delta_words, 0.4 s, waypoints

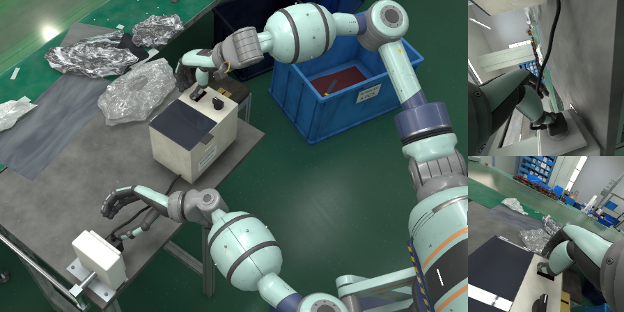R -71 932 868, -20 97 -9, -78 -11 61, 18, tips 18 31 124, 21 64 125, 4 65 126, -12 65 122. L -211 1015 550, -79 39 -47, 53 4 -85, 43, tips 17 -18 124, 21 -76 125, 4 -77 125, -13 -77 122. Camera 1088, 3 81 59, 100 -4 0

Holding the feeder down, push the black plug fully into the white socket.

R left 1 down 10 away 1 tipaway 0 open 7t493494501i500500500m500499499r500500500 L left 17 down 2 near 20 ccw 1 open 1t497501500i500500500m500500500r500500500
